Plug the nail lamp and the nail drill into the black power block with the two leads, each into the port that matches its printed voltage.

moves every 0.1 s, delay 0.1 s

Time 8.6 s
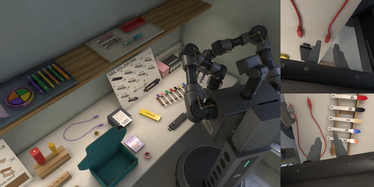C548 R603792538477594474426500567030e679700546 L607814493470589464577500436030e574720527

L493522490
L495513494
L497506497
hold
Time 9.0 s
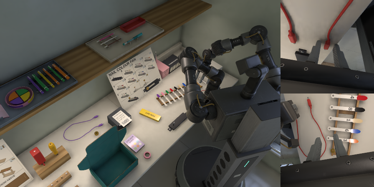C548 R603792539477594474426500567030e679700546 L604822490470589464577500436030e574728530

L500500500
hold
L500500500500500500470
hold
hold
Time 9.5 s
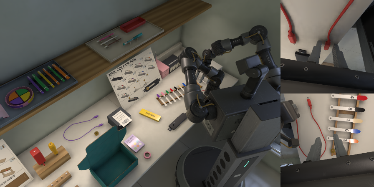C548 R603792539477594474426500567030e679700546 L604822490470589464577500436021e574729530

hold
R500500499 L500499500
R499502497 L501493501
R497504492 L503484501
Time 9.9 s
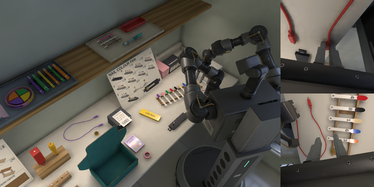C548 R603792538477594474426500567030e679700546 L604821490470589464577500436011e573728530

R492511482 L507471498501501501500
R488517471 L510460493502502502500e511462489
R485523460 L512459485504503503500
R484526454 L513464480505503504500
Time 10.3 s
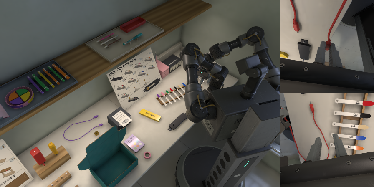C548 R600797530477594474426500567030e675702547 L607810489468589467575503434011e575719527

R485525452 L513472481505503505500
R486521456 L511478486504502505500
R490515466 L508485492503501503500
R494509477 L506491496502501502500
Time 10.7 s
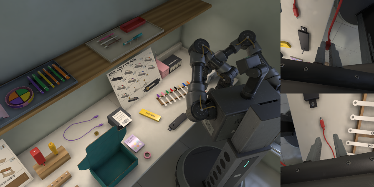C548 R594807512477594474426500567030e664708545 L612799482462589475572512432011e585707522

R497504489
hold
hold
hold
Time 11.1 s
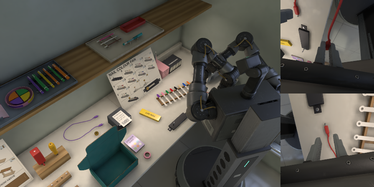C548 R593808508477594474426500567030e660710544 L613797482460589476572514432011e588705520

R498507497500499500500
R496516494
R494526492500498500500e484516498
R493530491500498500500
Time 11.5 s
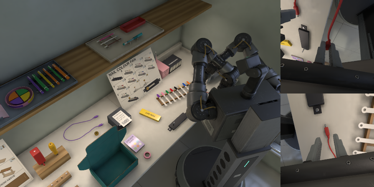C548 R591814506477594474425500566030e656713544 L613797482460589476572514432011e588705520

R493526492
R495519493
R498510497
R500504499
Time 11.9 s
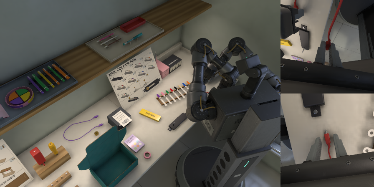C548 R589822503478594474424500565030e652719543 L613797482461589476572514432011e588705520

hold
R500500500
hold
R500500500500500500470
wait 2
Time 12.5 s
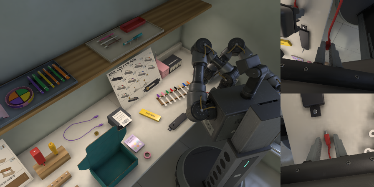C548 R589823503477594474424500565030e651720543 L613797482461589476572514432011e588705520

hold
hold
hold
R500495500 L500500501500502499500
R501487499 L501499502500505498500
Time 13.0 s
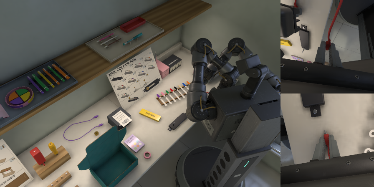C548 R589823503478594474424500565011e651720543 L613797482461589476572514432011e588705520

R505473501499500499500 L502498504499512496500
R510456503498501498500 L503497507497520494500
R515445509497503497500 L504496511496527493500
R519440516496505495500 L503495513495529492500
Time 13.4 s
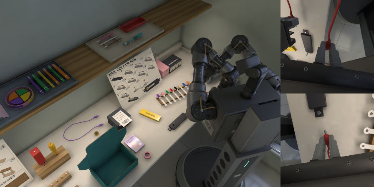C548 R592810504478594473425502566011e659709543 L613797484462591481557507418011e589703519

R524440523494506493500e541463499 L502495515495530493500e497483490
R526443529493508492500e542468498 L500494517495529494500e497477486
R529446533493509492500e543473498 L499494520495528495500e495479487
R531448535493511492500 L497492523496527496500
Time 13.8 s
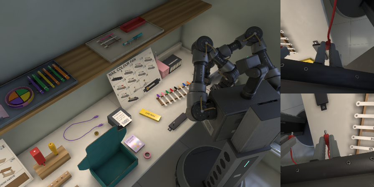C548 R600789512483593468431512571011e672698542 L614795489464593489525498403011e588698516

R532450536494512491500 L493491529497526497500
R533451536495513491500 L489490536498526498500e486482488
R534452534497515491500 L483488545500525499500e483478484
R534453530500517491500 L479486554503524499500e478480485
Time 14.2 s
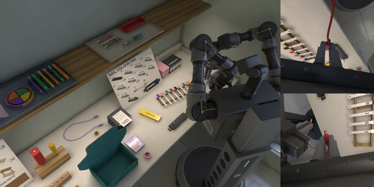C548 R614766528488592463448526581011e691687539 L611791503466594498484492402011e581690510

R533457524503518492500 L476485560506521499500e470491493
R529464519506517492500 L473487563507518499500e467500499
R526470514508517492500 L471490565508516499500e467504501
R523475510509517492500 L470493566509514499500e469505501
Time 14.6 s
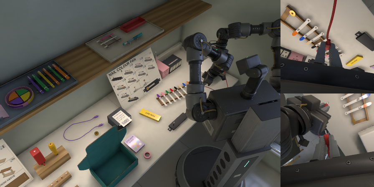C548 R627750537489595470471526592011e699677530 L601786527470594514457499410011e569688509

R521480507509516493500 L471496565509511499500
R520485505509516493500 L472501566509510499500
R517491505510517494500 L474509565509509500500
R515497505510517495500 L475516564508509500500
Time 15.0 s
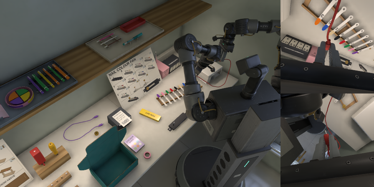C548 R634743539492598482492517598011e702672523 L591784550474593527445508417011e560691510

R513503504510516496500 L477525562506508501500
R512509504510516497500 L479532559505508502500
R509515505511516499500 L483540554504507502500e501536521
R508522506512515500500 L486545549503506502500
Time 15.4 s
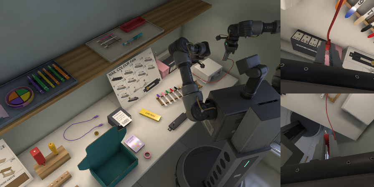C548 R640744541496600498516503599011e705669520 L582793574476590536436514424011e555703517

R506525505512514501500 L489544540502505503500
R504525505511512502500 L492539529502504502500
R503523504509510502500e498503504 L494531519501503501500
R502520503508507501500 L497523511
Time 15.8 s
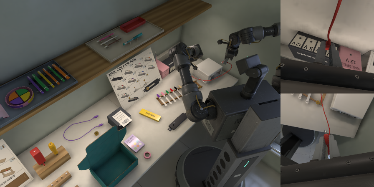C548 R642753544496599514535488593011e707671522 L577810591476588540430513430011e558717524

R501514502506505501500 L499514506
R501507501 L500506502
hold
hold
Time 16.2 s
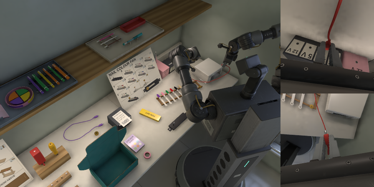C548 R643759545496597523542481589011e706672523 L576816594476588541429513431011e558722526

L500500499500500501500
hold
R500500500
hold
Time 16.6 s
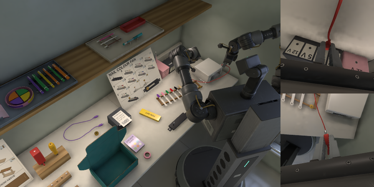C548 R643759545496597523542481589011e706672523 L576816594475588541429512431011e559722526

L501500501
L500500503
L500500506
L498500506
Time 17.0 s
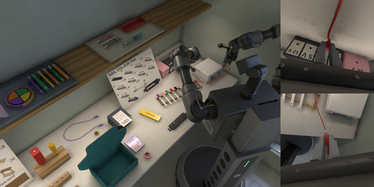C548 R643759545496597523542481589011e706672523 L576816595475588541429512431011e559723526

L497500505
L496500505
L495499505
L495500505
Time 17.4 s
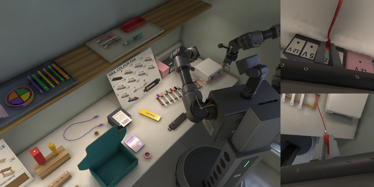C548 R643759545496597523542481589011e706672523 L574816597475588541429512431011e560723527

L495500505
L495500505
L493499505
L493499505
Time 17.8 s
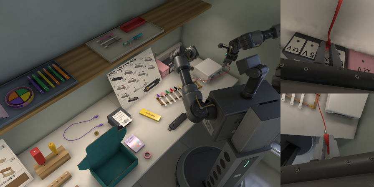C548 R643759545496597523542481589011e706672523 L573816599476588541429512431011e559724527

R499500500 L493499506
L493499505
hold
hold
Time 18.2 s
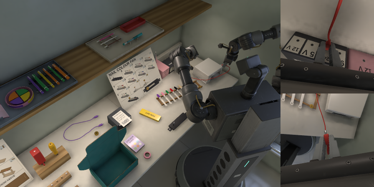C548 R643759544496597523542481589011e706672523 L573816599477589540429512431011e559725527

L493499505
L492499506
L493499505
L493499504
L493499505
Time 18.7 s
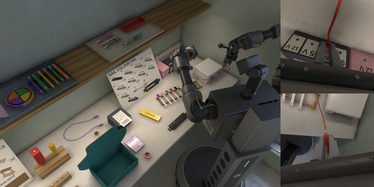C548 R643759544496597523542481589011e706672523 L572816600477589540429512431011e559725527

hold
hold
L497499501
L500499498
L500499497
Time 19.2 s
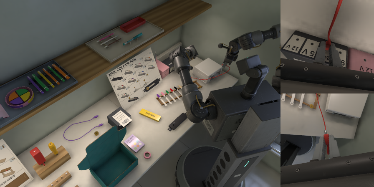C548 R643759544496597523542481589011e706672523 L572816600476588540429512431011e559725527

hold
hold
L500499499500500500500
hold
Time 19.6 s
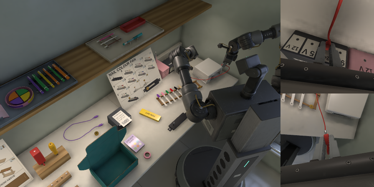C548 R643760545496597523542481589011e706672523 L572816600476588541429513431011e559725527

hold
hold
L500499500
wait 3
L500500499500500500515
hold
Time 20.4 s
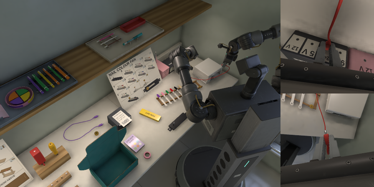C548 R643760545496597523542481589011e706672523 L572816600476588541429513431011e559725527

hold
hold
hold
R500502500501501500500 L502496498
R500506501501502500500 L504490493
